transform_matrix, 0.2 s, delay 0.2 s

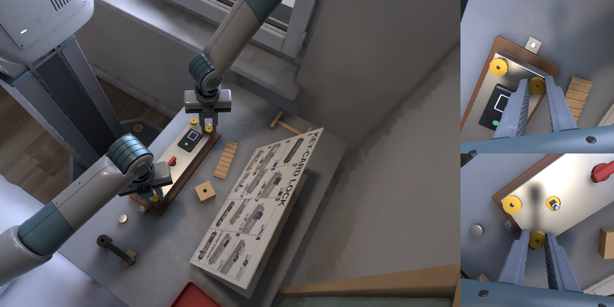R 421 -136 70, 0 0 -100, 67 74 0, 23. L 421 142 70, 0 0 -100, 81 59 0, 24. Base. Camera 705 -259 852, -20 41 -89, 85 52 5
right matrix: -0.738 0.675 -0.004 0.421 0.675 0.738 0.003 -0.136 0.005 0.000 -1.000 0.070; gripper: 0.023
left matrix: -0.587 0.810 0.000 0.421 0.810 0.587 0.004 0.142 0.003 0.002 -1.000 0.070; gripper: 0.024
base: 0.000 0.000 0.000

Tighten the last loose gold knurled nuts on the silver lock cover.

right matrix: -0.342 0.940 -0.004 0.421 0.940 0.342 -0.004 -0.136 -0.002 -0.005 -1.000 0.068; gripper: 0.017
left matrix: -0.145 0.989 0.001 0.421 0.989 0.145 0.004 0.141 0.004 0.001 -1.000 0.068; gripper: 0.016
